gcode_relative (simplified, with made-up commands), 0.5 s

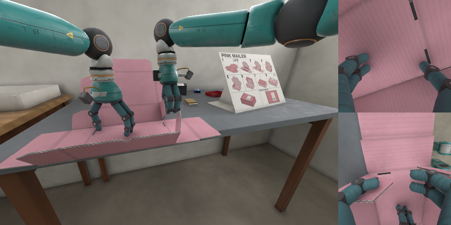R 561 -133 59, -14 0 -99, -99 3 14, 48, tips 0 -33 129, 12 32 130, -12 32 131. L 569 50 19, 0 -1 -100, 49 87 -1, 90, tips 0 54 146, 12 -53 147, -12 -52 147. Base. Camera 188 -26 203, 90 -26 -35, -28 -96 0

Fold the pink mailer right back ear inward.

T1 G91 G1 X6.6 Y43.1 Z-4.0 A0.0 B0.0 C0.0 S47.1
T2 G91 G1 X0.0 Y0.0 Z0.0 A0.0 B0.0 C0.0 S75.3
T2 M100 (thumb) 0.0 -0.1 -0.9
T2 M100 (middle) 0.0 -1.9 0.0
